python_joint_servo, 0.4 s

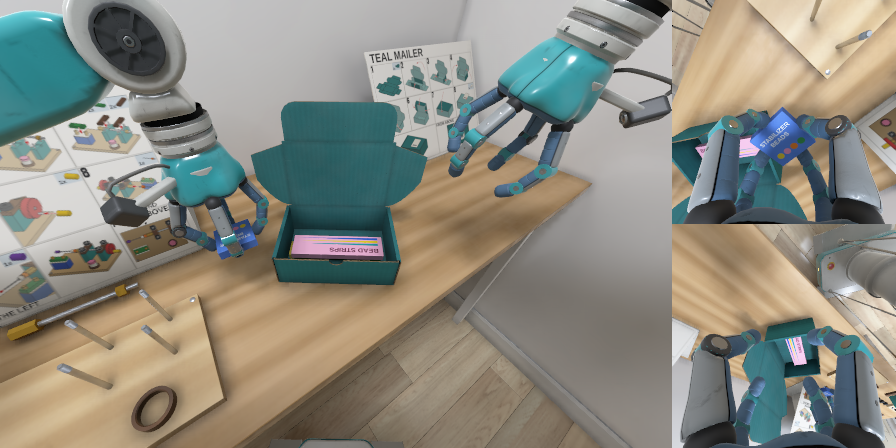R joints 54 55 -57 113 76 -75 -54, 431 -174 1016, 11 29 -95, -50 84 20, 69, tips 0 -41 123, 41 0 123, 0 41 123, -41 0 123. L joints 39 32 -47 106 56 -101 2, 386 146 931, -5 -8 -100, -48 87 -5, 44, tips 0 27 123, 29 0 123, 0 -30 123, -29 0 123. Torso joints 570. Base. Head 1 43. Camera 159 1 1169, 73 1 -69, 1 -100 0
right.servo_j([0.951, 0.956, -0.990, 1.975, 1.325, -1.310, -0.946])
right.gripper.move(0.069)
right.move_thumb(0.000, -0.041, 0.123)
right.move_index(0.041, 0.000, 0.123)
right.move_middle(0.000, 0.041, 0.123)
right.move_ring(-0.041, 0.000, 0.123)
left.servo_j([0.686, 0.556, -0.823, 1.850, 0.982, -1.762, 0.039])
left.gripper.move(0.044)
left.move_thumb(0.000, 0.027, 0.123)
left.move_index(0.029, 0.000, 0.123)
left.move_middle(0.000, -0.030, 0.123)
left.move_ring(-0.029, 0.000, 0.123)
torso.move(0.570)
base.move(0.000, 0.000, 0.000)
head.move(0.014, 0.755)

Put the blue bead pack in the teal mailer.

right.gripper.move(0.070)
right.move_thumb(0.000, -0.042, 0.123)
right.move_middle(0.000, 0.042, 0.123)
left.servo_j([0.856, 0.305, -0.938, 1.539, 0.908, -1.717, -0.023])
left.gripper.move(0.030)
left.move_thumb(0.000, 0.015, 0.118)
left.move_index(0.010, 0.000, 0.116)
left.move_middle(0.003, -0.012, 0.117)
left.move_ring(-0.013, 0.000, 0.117)
head.move(0.012, 0.754)
